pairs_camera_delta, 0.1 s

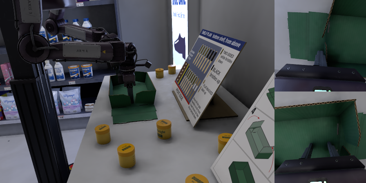R -28 30 1019, 9 94 34, 9 33 -94, 50. L -95 -63 1242, 19 92 34, 8 34 -94, 0. Base. Camera 389, -8 -94 -34

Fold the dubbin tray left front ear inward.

R: position x=+0 y=+9 z=+4 rotation rx=+0.1 ry=+0.3 rz=+0.3 grip=+1 | L: position x=+5 y=+14 z=-33 rotation rx=-0.3 ry=-1.0 rz=+2.9 grip=+1 | base forward=+0 left=+0 turn_left=+0.0
